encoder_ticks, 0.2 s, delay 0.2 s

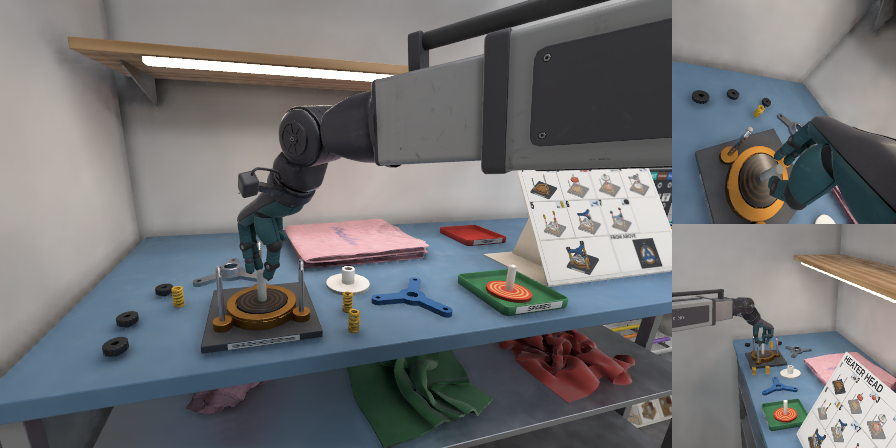R joints -42 84 76 -6 -47 10, 540 450 92, 0 0 -100, 82 57 0, 22, tips 15 29 122, 24 64 123, 6 67 123, -8 31 78, -18 32 70. Torso joints 715. Base. Camera 68 422 291, 95 -18 -26, -18 -98 2
1566,2999,76,1980,1513,2161,22,15,29,122,24,64,123,6,67,123,-8,31,78,-18,32,70,715,0,0,2048

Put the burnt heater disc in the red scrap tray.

1567,2981,78,1978,1532,2163,8,15,36,122,24,56,122,6,59,123,-8,31,78,-18,32,70,715,0,0,2048
